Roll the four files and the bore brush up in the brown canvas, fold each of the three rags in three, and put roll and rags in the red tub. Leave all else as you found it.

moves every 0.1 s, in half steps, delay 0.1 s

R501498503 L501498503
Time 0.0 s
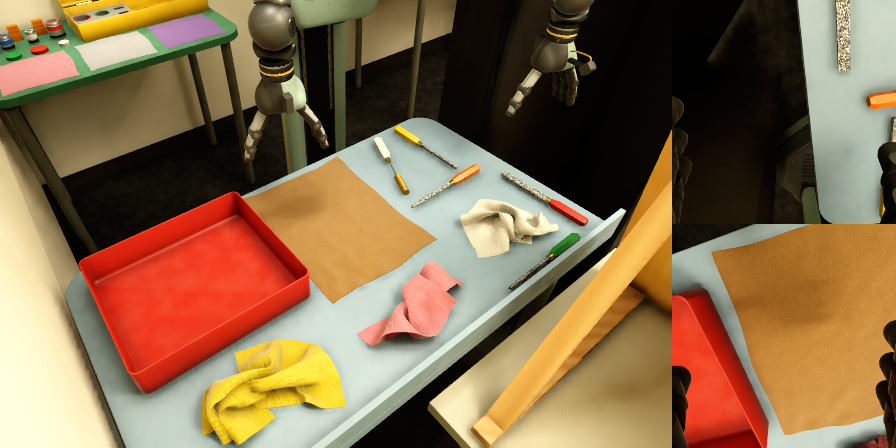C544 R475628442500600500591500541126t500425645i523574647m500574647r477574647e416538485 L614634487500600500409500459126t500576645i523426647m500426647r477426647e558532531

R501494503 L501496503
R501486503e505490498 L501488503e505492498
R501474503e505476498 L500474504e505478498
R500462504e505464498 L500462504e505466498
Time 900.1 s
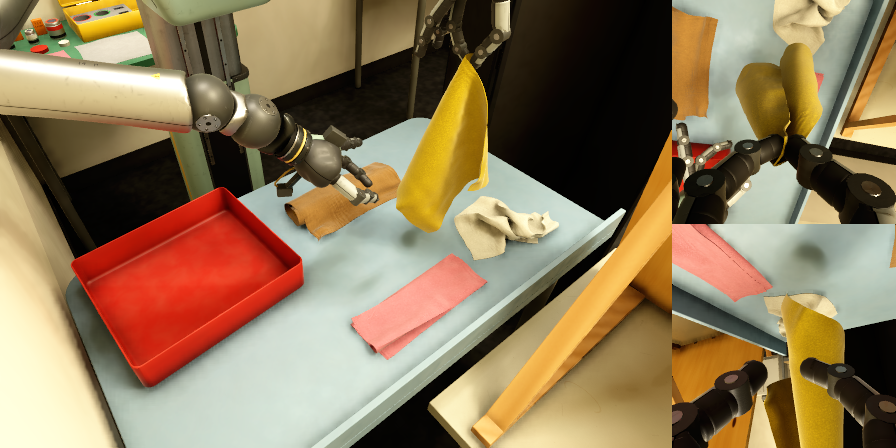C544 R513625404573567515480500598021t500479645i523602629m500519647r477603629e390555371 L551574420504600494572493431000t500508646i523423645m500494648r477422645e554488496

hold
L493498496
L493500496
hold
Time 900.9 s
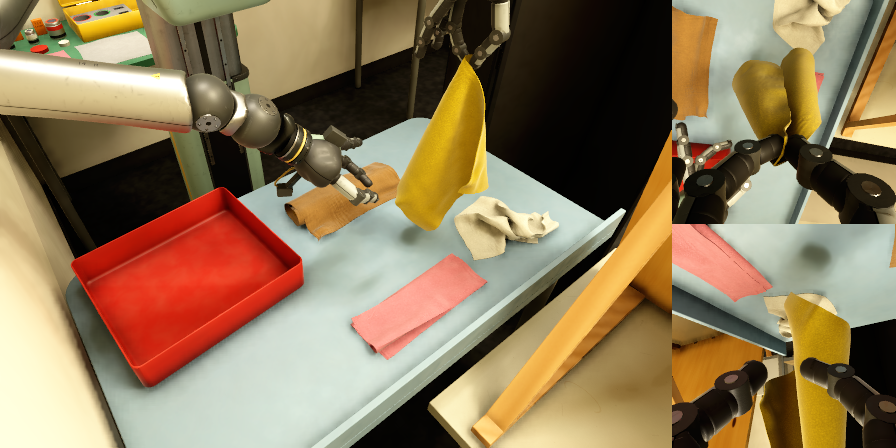C544 R513625404573567515480500598021t500479645i523602629m500519647r477603629e390555371 L551575420504600494572493431000t500508646i523423645m500494648r477422645e554488496

hold
hold
hold
Rm500501500
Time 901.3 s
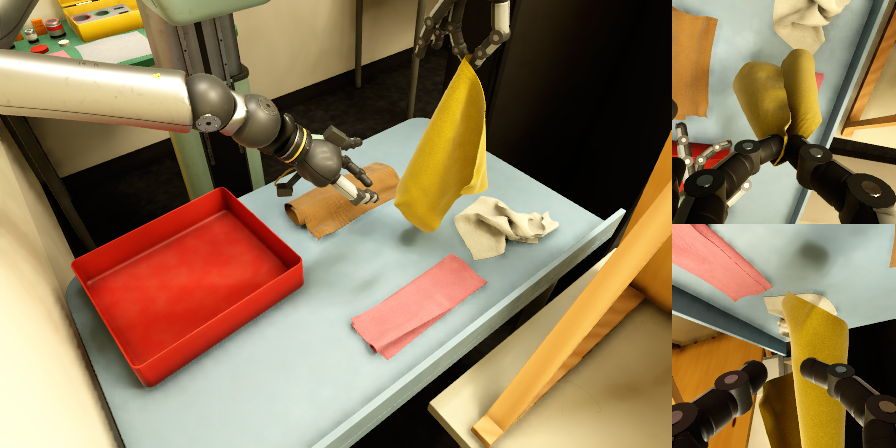C544 R513625404573567515480500598021t500479645i523602629m500519647r477603629e390555371 L551575420504600494572493431000t500508646i523423645m500494648r477422645e554488496

Rt500492503i500496503m500508502r500496503
Rt500477506i500487510m500526505r500488510
Rt500456503i500478514m500538503r500478514
Rt500456499i500476514m500545498r500476514
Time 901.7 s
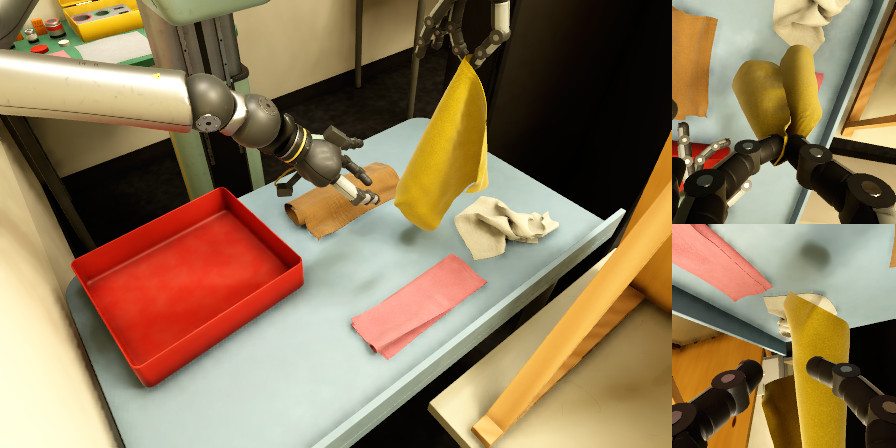C544 R513625404573567515480500598038t500472648i523598633m500528649r477598633e390555371 L551575420504600494572493431000t500508646i523423645m500494648r477422645e554488496

Rt500464495m500532495r500481509
Rt500479494m500518495
Rt500489496
Rt500495498m500503499
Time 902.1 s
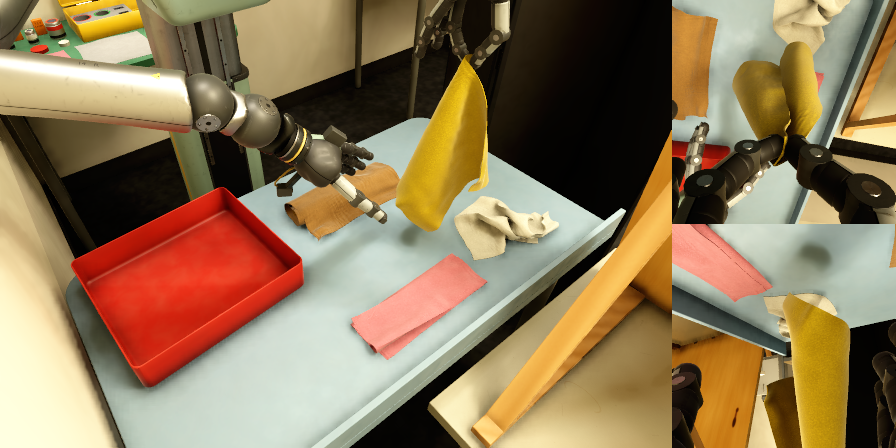C544 R513625404573567515480500598124t500429647i523575646m500571648r477572648e390555371 L551575420504600494572493431000t500508646i523423645m500494648r477422645e554488496

hold
hold
hold
hold
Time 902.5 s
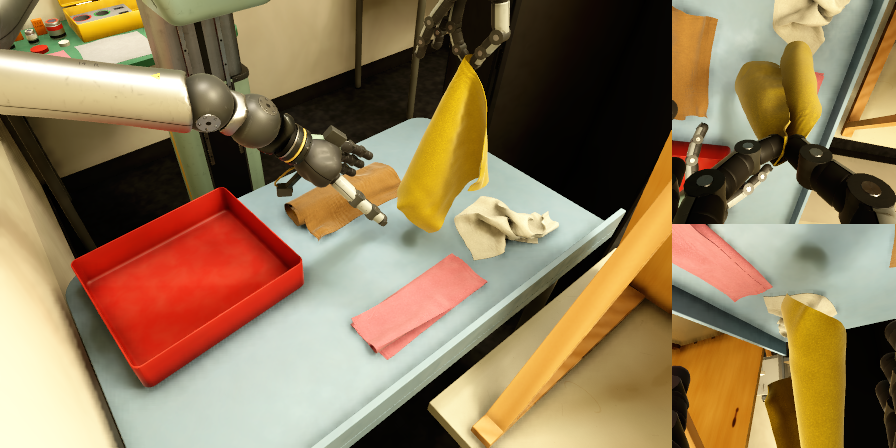C544 R513625404573567515480500598126t500424645i523574646m500574646r477574647e390555371 L551575420504600494572493431000t500508646i523423645m500494648r477422645e554488496

hold
hold
hold
hold
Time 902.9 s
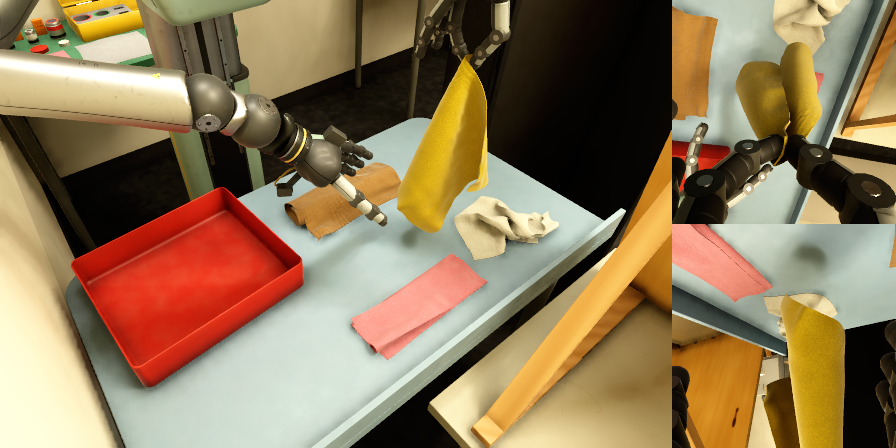C544 R513625404573567515480500598126t500424645i523574646m500574646r477574647e390555371 L551575420504600494572493431000t500508646i523423645m500494648r477422645e554488496

hold
hold
hold
hold
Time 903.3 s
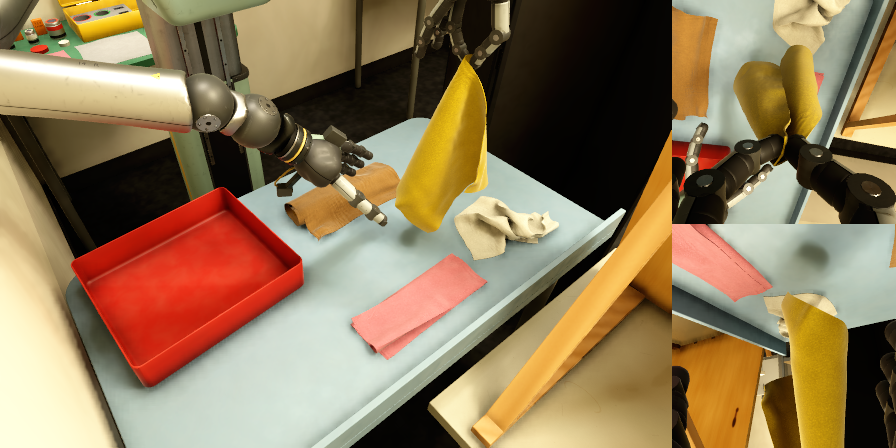C544 R513625404573567515480500598126t500424645i523574646m500574646r477574647e390555371 L551575420504600494572493431000t500508646i523423645m500494648r477422645e554488496

hold
hold
hold
hold
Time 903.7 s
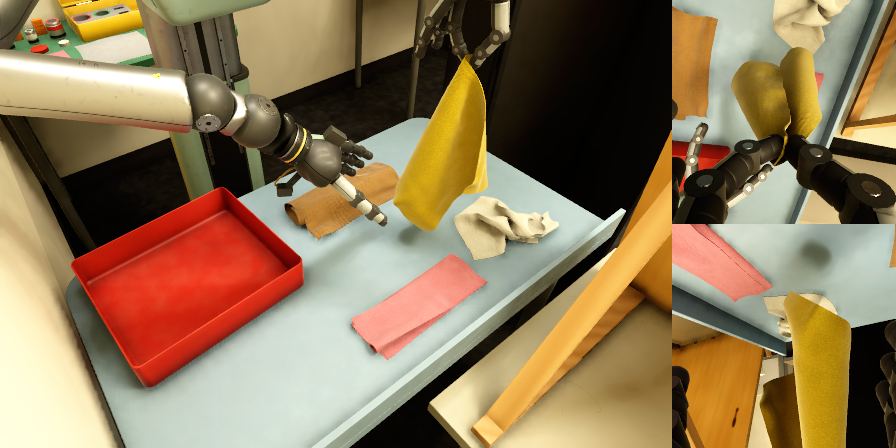C544 R513625404573567515480500598126t500424645i523574646m500574646r477574647e390555371 L551575420504600494572493431000t500508646i523423645m500494648r477422645e554488496

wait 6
Rt500502500i500499500m500499500r500499500
R498498496500498500500t500505500i500495500m500495500r500495500
R502498494t500508500i500492500m500492500r500492500
R506498492501496498500t500510500i500490500m500490500r500490500
R508498491t500510500i500490500m500490500r500490500
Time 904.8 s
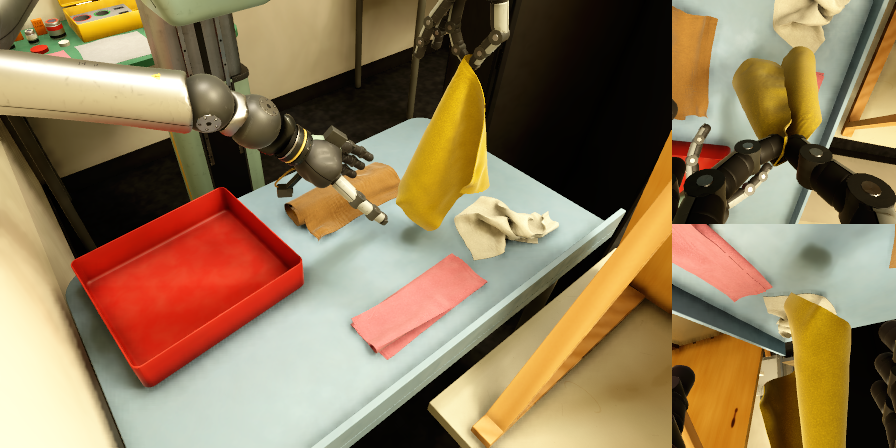C544 R513625404573567515479500598122t500429645i523569647m500569647r477568647e391554371 L551575419504600494572493431000t500508646i523423645m500494648r477422645e554488496

R511498491500496500500t500508500i500490500m500490500r500490500
R513496492500494500500t500507500i500489500m500489500r500489500
R514496493501494498500t500506499i500489500m500489500r500489500 L499496504500498500500
R515498491501494498500t500506499i500489500m500489500r500489500
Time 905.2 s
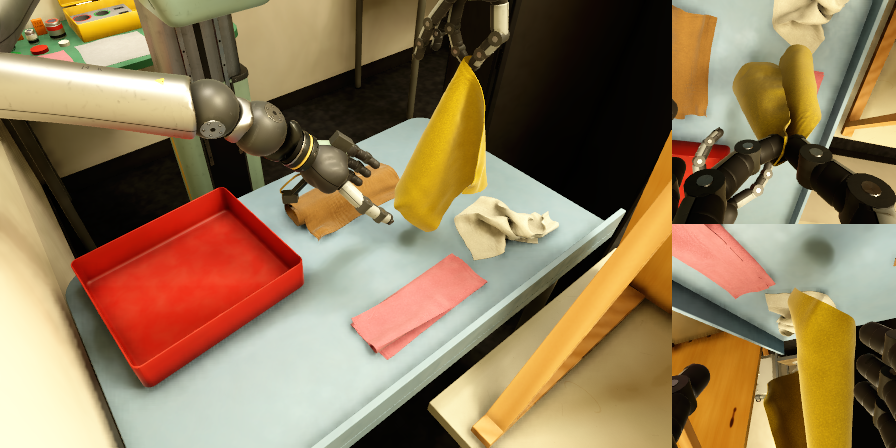C544 R516625401572567518476500597099t500439646i523556647m500556647r477556647e393554371 L551575419504600494572493431000t500508646i523423645m500494648r477422645e554488496

R517498489501492498500t500507499i500489500m500489500r500489500
R519496489500492500500t500508500i500488500m500488500r500488500 L497500501
R519498489498494499500t500509500i500488500m500488500r500488500
R519498489499494497500t500510500i500488500m500488500r500488500
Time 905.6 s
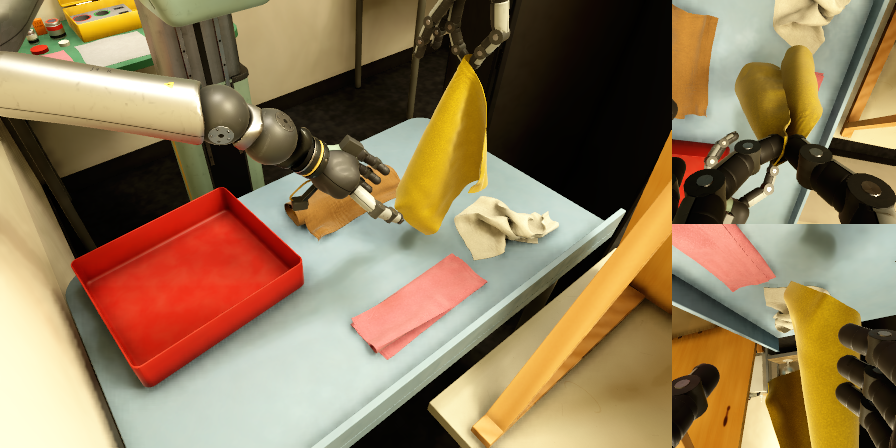C544 R519624399572566522471499596081t500445645i523545647m500544647r477544647e396554371 L551574419504600495573493432000t500508646i523423645m500494648r477422645e554488496

R519496489501494498500t500510500i500488500m500488500r500489500
R520496492501494498500t500510500i500488500m500488500r500488500
R520496492t500510500i500489500m500489500r500489500
R519496493500496500500t500511500i500495500m500495500r500494500
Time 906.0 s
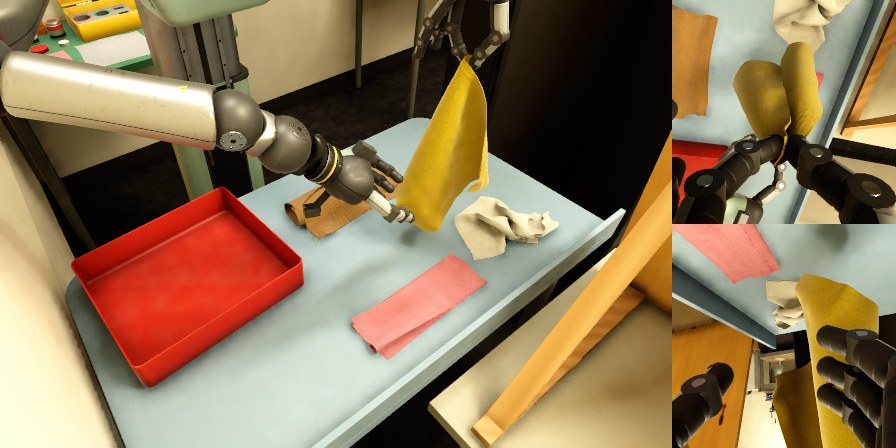C544 R524624396571565526466499594054t500457645i523529647m500529647r477529647e400554371 L551575419504600495573493432000t500508646i523423645m500494648r477422645e554488496

R516496494500496500500t500511500i500496500m500496500r500496500
R515498496t500512500
R516498498498498499500t500512500
R514498500t500503499i500497499m500497499r500498499
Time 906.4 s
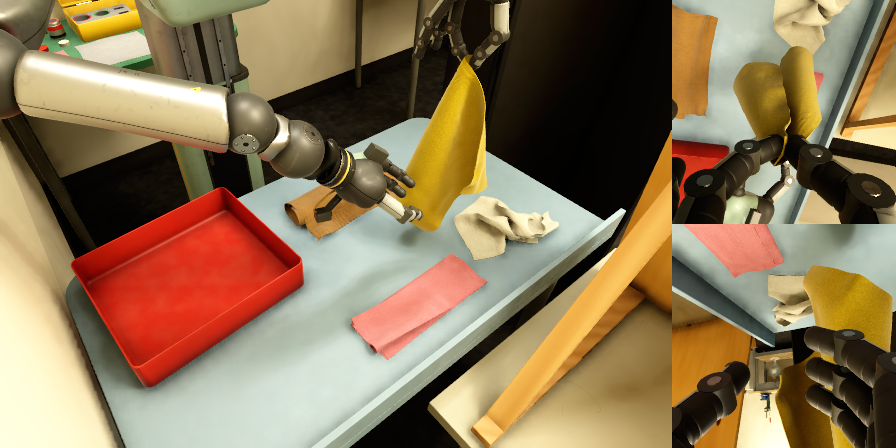C544 R529624395571565528464499593035t500469645i523522647m500522647r477522647e404554372 L551575419504600495573493432000t500508646i523423645m500494648r477422645e554488496

R514498500t500501500i500499500m500499500r500499500
R517496504t500503500
R517496504t500504499i500499500m500499500r500499500
R518498505t500507498i500497499m500497499r500497499
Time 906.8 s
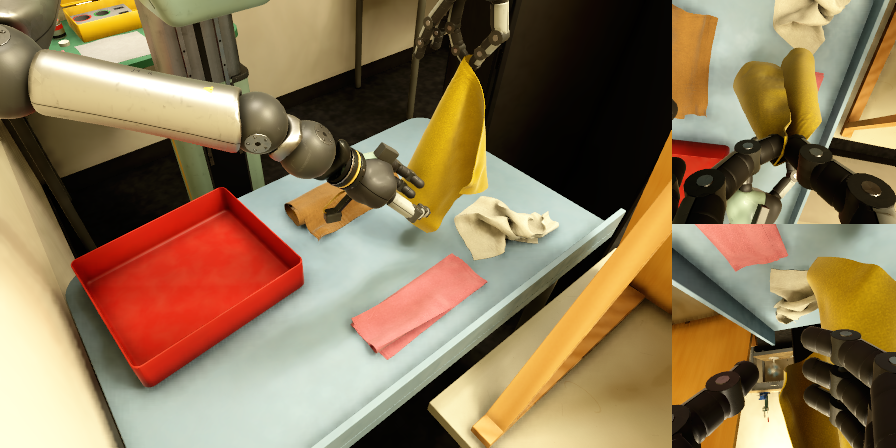C544 R532623394571565528463500593029t500473645i523521647m500520646r477520647e408554372 L551575419504600495573493432000t500508646i523423645m500494648r477422645e554488496

R519498508t500502500i500501500m500501500r500501500
R521498509i500501500
R522496507
R522496507m500501500r500501500
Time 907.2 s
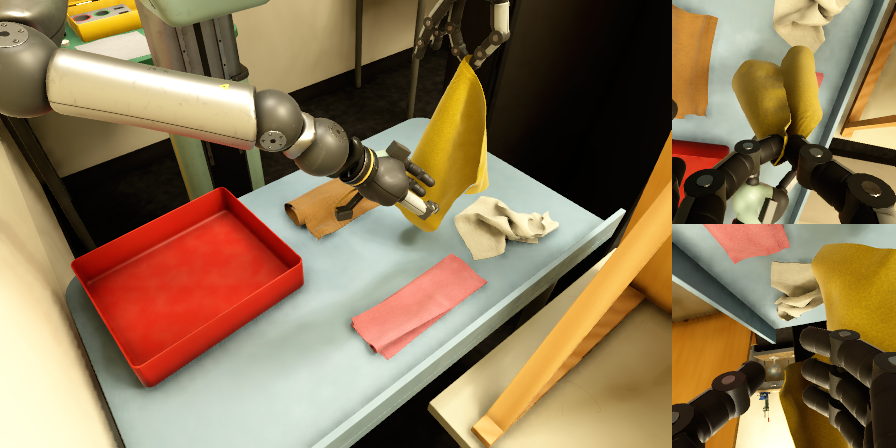C544 R537623395571565528463500593024t500478644i523520646m500520646r477520646e412554373 L551575419504600495573493432000t500508646i523423645m500494648r477422645e554488496

R519496508
R518498509e524496507
R519498508
R516496508
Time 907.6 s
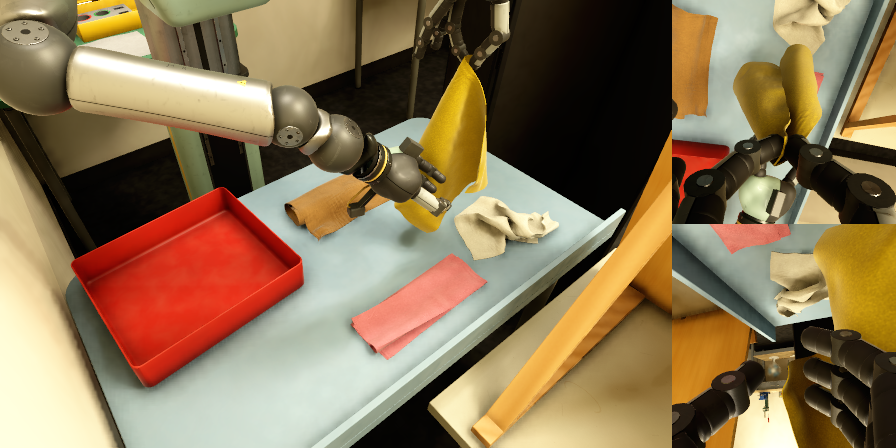C544 R542623397571565528463500593026t500477645i523520646m500521646r477521646e417554374 L551575419504600495573493432000t500508646i523423645m500494648r477422645e554488496

R514496507
R513496506
R508498506
R505498503
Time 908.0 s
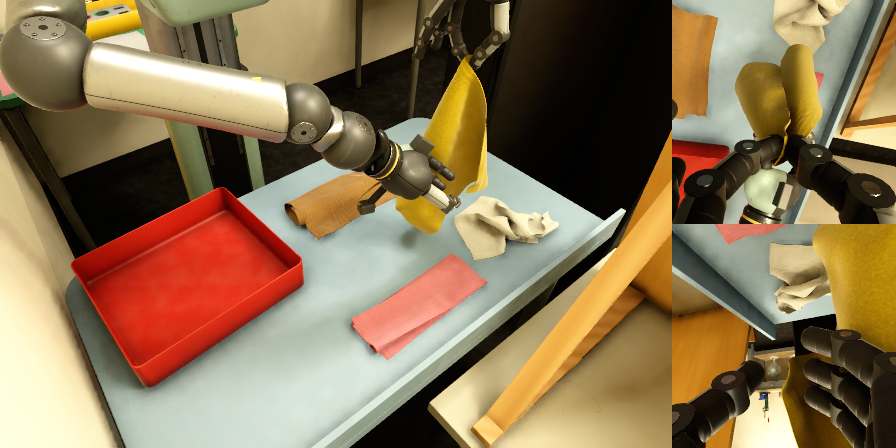C544 R545623398571565528463500593026t500477645i523520646m500521646r477521646e421554376 L551575419504600495573493432000t500508646i523423645m500494648r477422645e554488496

R502498504
hold
hold
hold
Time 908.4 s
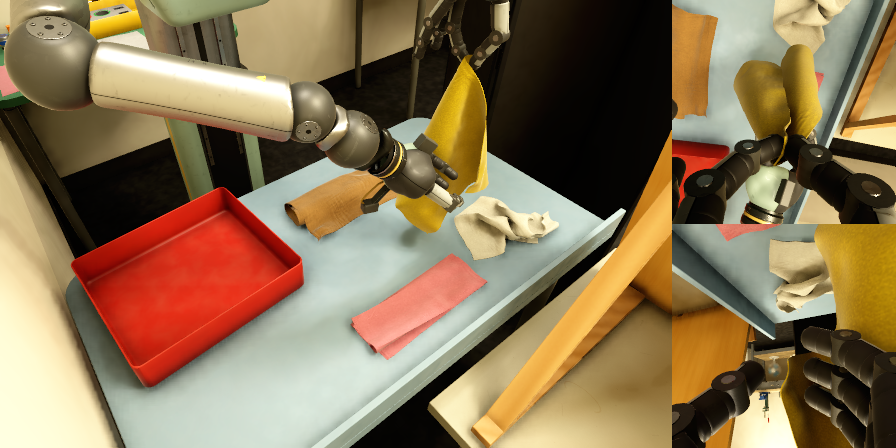C544 R547623399571565528463500593026t500477645i523520646m500521646r477521646e422554376 L551575419504600495573493432000t500508646i523423645m500494648r477422645e554488496

hold
hold
R500498500
hold
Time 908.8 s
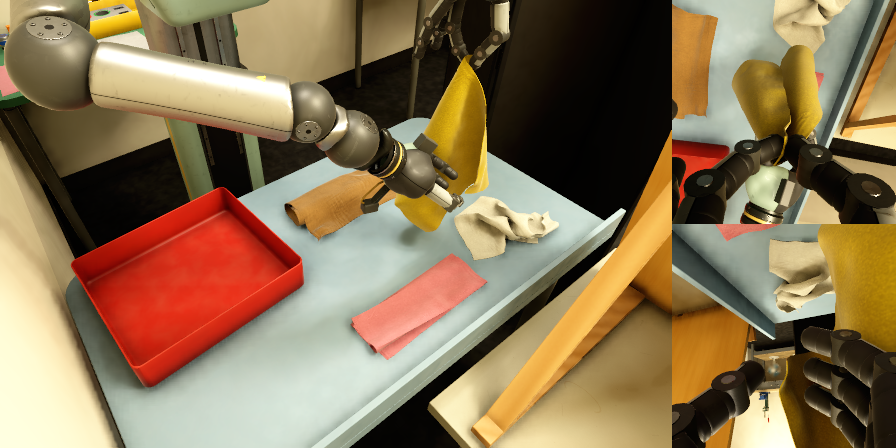C544 R547623399571565528463500593026t500477645i523520646m500521646r477521646e422554376 L551575419504600495573493432000t500508646i523423645m500494648r477422645e554488496

hold
hold
hold
hold
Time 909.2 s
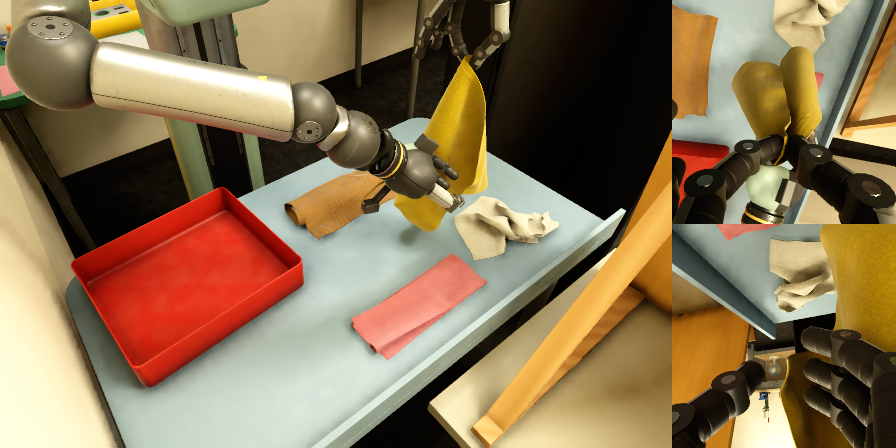C544 R547623398571565528463500593026t500477645i523520646m500521646r477521646e422554376 L551575419504600495573493432000t500508646i523423645m500494648r477422645e554488496

hold
hold
hold
hold
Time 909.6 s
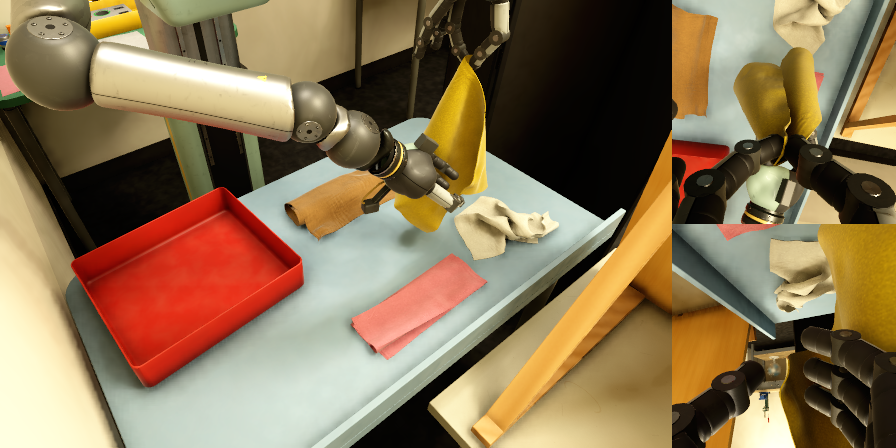C544 R547623399571565528463500593026t500477645i523520646m500521646r477521646e422554376 L551575419504600495573493432000t500508646i523423645m500494648r477422645e554488496

hold
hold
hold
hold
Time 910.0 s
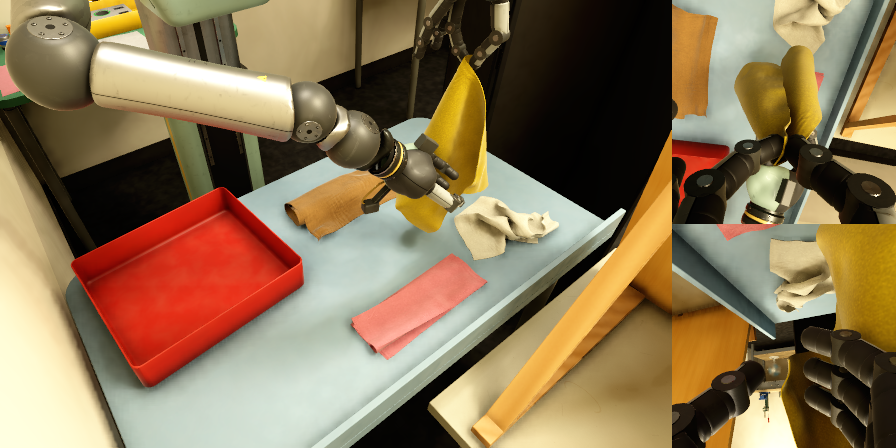C544 R547623399571565528463500593026t500477645i523520646m500521646r477521646e422554376 L551575419504600495573493432000t500508646i523423645m500494648r477422645e554488496

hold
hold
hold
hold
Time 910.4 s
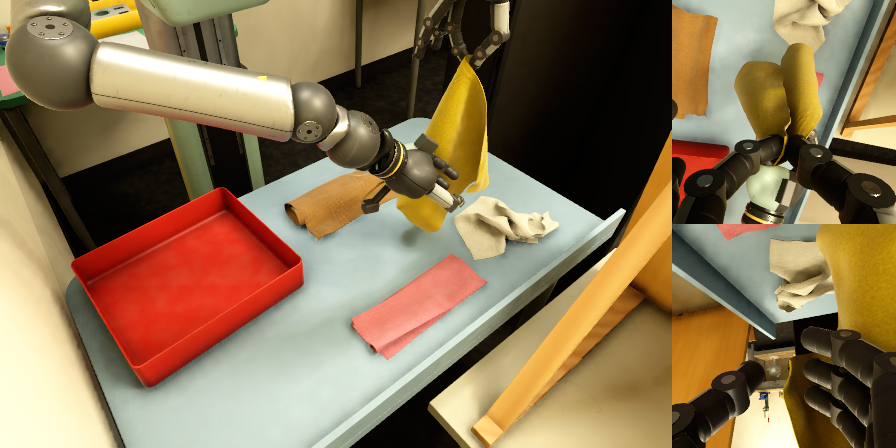C544 R547623398571565528463500593026t500477645i523520646m500521646r477521646e422554376 L551575419504600495573493432000t500508646i523423645m500494648r477422645e554488496

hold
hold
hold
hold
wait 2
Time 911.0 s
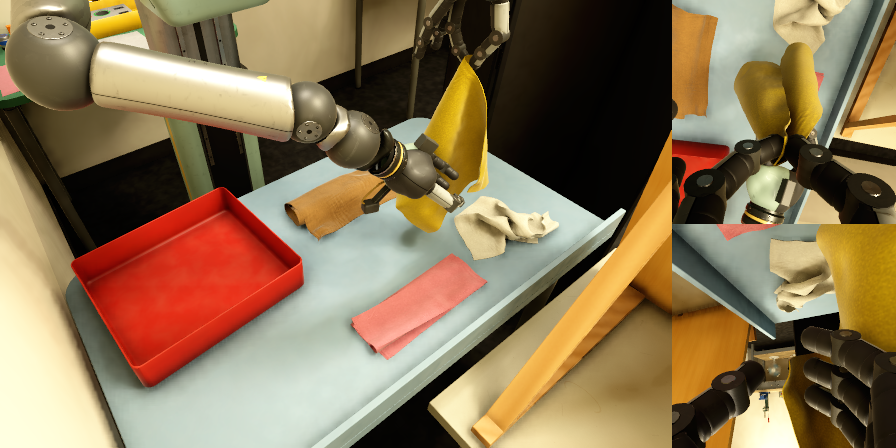C544 R547623399571565528463500593026t500477645i523520646m500521646r477521646e422554376 L551575419504600495573493432000t500508646i523423645m500494648r477422645e554488496

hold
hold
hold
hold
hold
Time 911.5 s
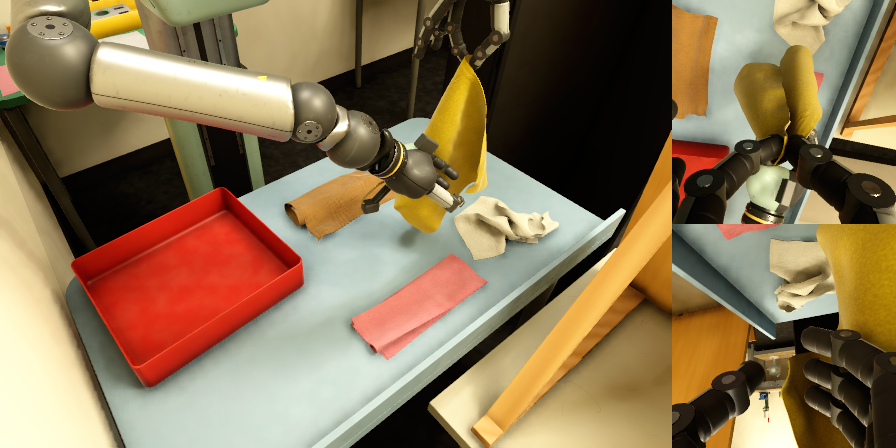C544 R547623399571565528463500593026t500477645i523520646m500521646r477521646e422554376 L551575419504600495573493432000t500508646i523423645m500494648r477422645e554488496

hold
R504500505
R512500508
R524502511
R532504514
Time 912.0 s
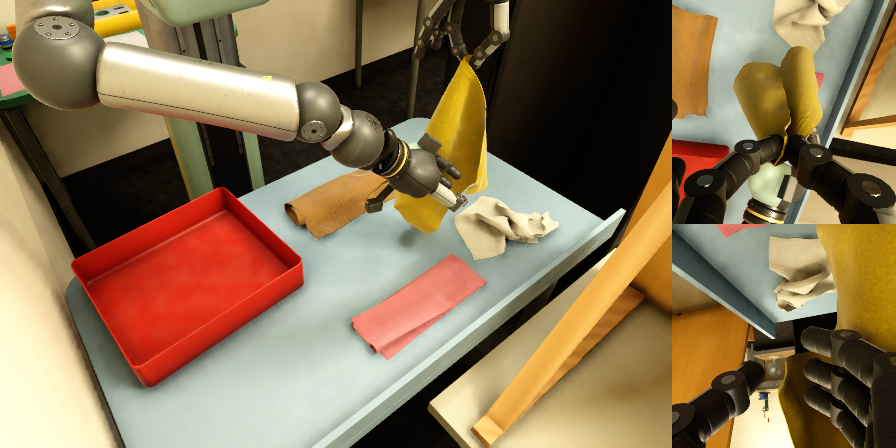C544 R549623399571565528463500593026t500477645i523520646m500521646r477521646e424554377 L551575419504600495573493432000t500508646i523423645m500494648r477422645e554488496

R535504516
R533504515
R526504512
R514502507
